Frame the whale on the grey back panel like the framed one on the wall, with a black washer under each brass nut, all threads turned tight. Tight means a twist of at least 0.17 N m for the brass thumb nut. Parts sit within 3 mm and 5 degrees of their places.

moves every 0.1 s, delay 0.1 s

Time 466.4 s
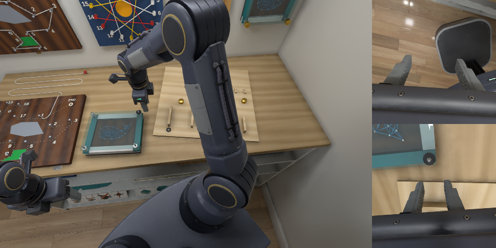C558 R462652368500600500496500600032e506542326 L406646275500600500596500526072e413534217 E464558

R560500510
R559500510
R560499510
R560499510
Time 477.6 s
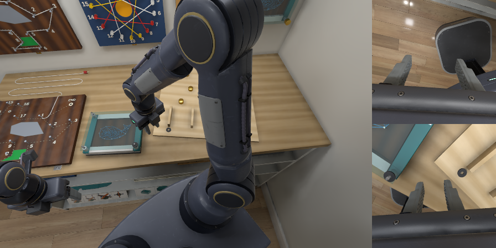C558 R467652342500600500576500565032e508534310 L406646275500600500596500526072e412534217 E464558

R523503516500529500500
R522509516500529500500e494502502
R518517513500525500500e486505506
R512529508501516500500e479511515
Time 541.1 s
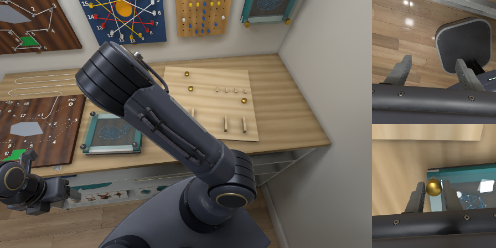C558 R446659366500600500516500401029e470553308 L406646275500600500596500526072e413534217 E464558

hold
hold
R501499500500503500482
R501499500500506500500
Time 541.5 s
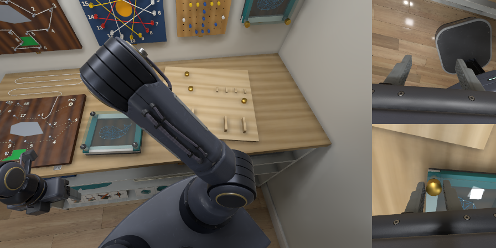C558 R446659366501600500520500402029e470553308 L406646275500600500596500526072e413534217 E464558

R501499499500511500500
R501500499500515500500
R501500499500518500500
R501500499500517501500e492505494
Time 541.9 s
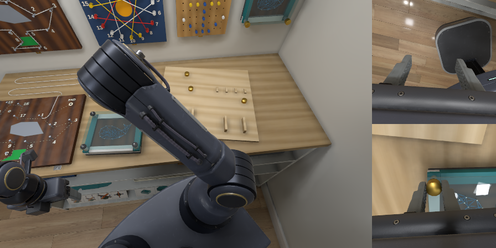C558 R446659366501600500504500400024e468554306 L406646275500600500596500526072e413534217 E464558

R501500499500512500500
R502500499500507500500
R501500499500505500500
R501500499500504500500
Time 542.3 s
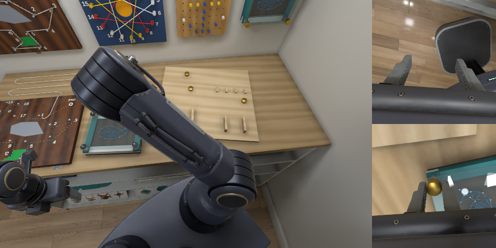C558 R446659366500600500489500401024e467555305 L406646275500600500596500526072e413534217 E464558

R501500499500504500500
R501500499500503500500
hold
hold
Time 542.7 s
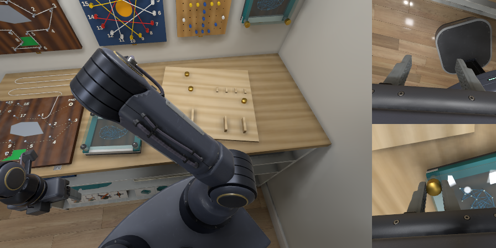C558 R446659366500600500485500401024e466555304 L406646275500600500596500526072e413534217 E464558

R501500499500501500500
hold
R501500499500504500500
R501500499500509500500
R501500499500512500500
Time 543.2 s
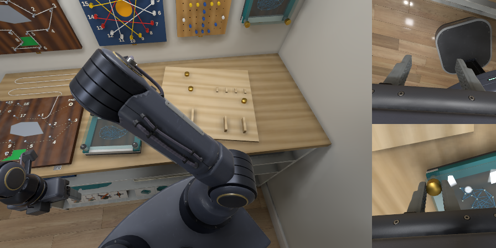C558 R446659366500600500482500402024e466556304 L406646275500600500596500526072e413534217 E464558

R501500499500512500500
R501500499500508500500
R501500499500504500500
hold
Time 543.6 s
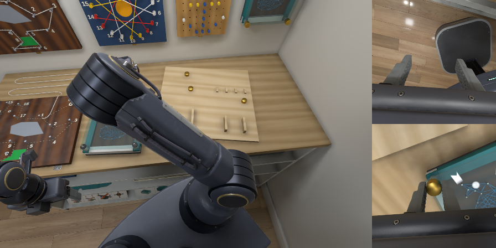C558 R446659366500600500469500405024e465556303 L406646275500600500596500526072e413534217 E464558

hold
hold
hold
R501500499500511501500
R501500499500521501500
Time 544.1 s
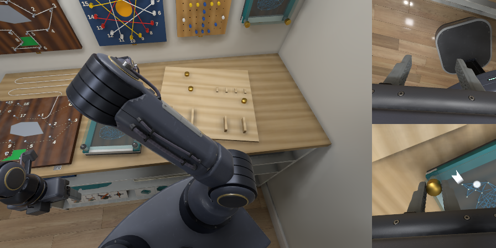C558 R446659366500600500467500405024e465557303 L406646275500600500596500526072e413534217 E464558

R501499499500523500500
R501499499500519500500
R500499499500515500500
R501499499500512500500
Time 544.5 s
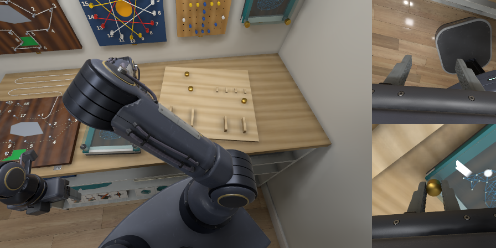C558 R446659365500600500442500419024e462558301 L406646275500600500596500526072e413534217 E464558

R500499500500507500500
hold
hold
hold
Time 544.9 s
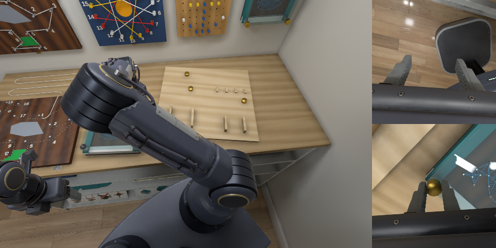C558 R446659366500600500435500424024e462559301 L406646275500600500596500526072e413534217 E464558

hold
R501500500500506500500
R501500500500512500500
R501500500500516500500
R501500500500517501500
